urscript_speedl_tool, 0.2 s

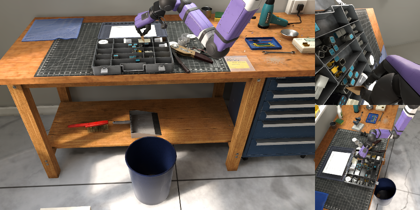R -77 577 1265, -4 86 50, -100 0 -7, 0, tips 16 44 121, 20 54 121, 7 33 71, -8 28 64, -17 31 57. Camera 1594, 0 64 77, 100 0 0

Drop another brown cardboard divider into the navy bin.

speedl(in_tool([0.000, 0.000, 0.000, 0.00, 0.00, 0.00]), a=5)
rq_move(255)
set_thumb([0.000, 0.000, 0.000])
set_index([0.000, 0.000, 0.000])
set_middle([0.000, 0.000, 0.000])
set_ring([0.000, 0.000, 0.000])
set_little([0.000, 0.000, 0.000])
